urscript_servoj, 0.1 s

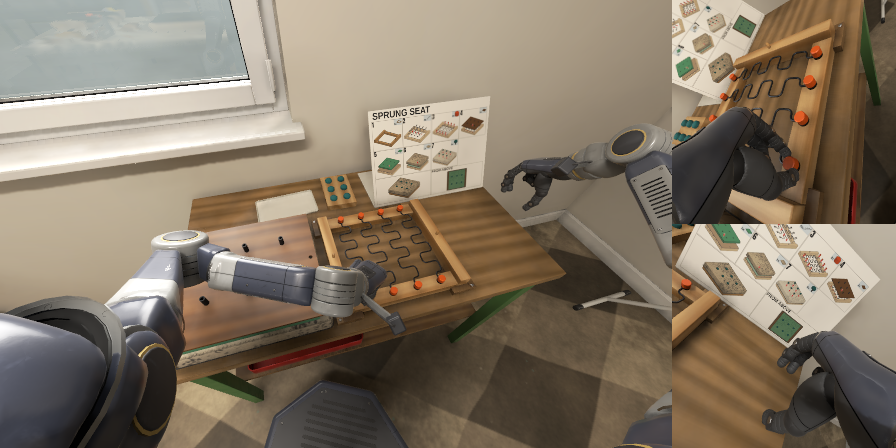R joints 48 80 -67 53 84 -68 -26, 654 -355 171, 0 0 -100, 90 43 0, 55, tips 15 11 125, 23 81 126, 6 81 126, -10 40 66, -21 39 60. L joints 28 57 -103 118 21 -80 67, 368 -16 46, 0 -1 -100, -90 44 0, 6, tips 15 -32 125, 16 -62 126, 7 -44 66, -9 -40 58, -21 -40 52. Torso joints 513. Base. Head 11 50. Camera 110 14 610, 63 13 -77, 19 -98 0
servoj([0.8371, 1.3947, -1.1779, 0.9332, 1.4579, -1.1813, -0.4521]) # right
rq_move(110) # right
set_thumb([0.015, 0.011, 0.125]) # right
set_index([0.023, 0.081, 0.126]) # right
set_middle([0.006, 0.081, 0.126]) # right
set_ring([-0.010, 0.040, 0.066]) # right
set_little([-0.021, 0.039, 0.060]) # right
servoj([0.4907, 0.9971, -1.7895, 2.0563, 0.3704, -1.3905, 1.1754]) # left
rq_move(239) # left
set_thumb([0.015, -0.032, 0.125]) # left
set_index([0.016, -0.062, 0.126]) # left
set_middle([0.007, -0.044, 0.066]) # left
set_ring([-0.009, -0.040, 0.058]) # left
set_little([-0.021, -0.040, 0.052]) # left
set_torso([0.513])
set_base([0.000, 0.000, 0.0000])
set_head([0.1958, 0.8700])

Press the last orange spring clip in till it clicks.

servoj([0.8364, 1.3943, -1.1780, 0.9318, 1.4579, -1.1809, -0.4528]) # right
rq_move(155) # right
set_thumb([0.015, 0.021, 0.125]) # right
set_index([0.023, 0.073, 0.126]) # right
set_middle([0.006, 0.072, 0.126]) # right
set_ring([-0.010, 0.040, 0.065]) # right
servoj([0.4901, 0.9984, -1.7859, 2.0562, 0.3745, -1.3918, 1.1730]) # left
rq_move(230) # left
set_thumb([0.015, -0.030, 0.125]) # left
set_index([0.015, -0.066, 0.126]) # left
set_middle([0.007, -0.044, 0.067]) # left
set_little([-0.021, -0.039, 0.053]) # left
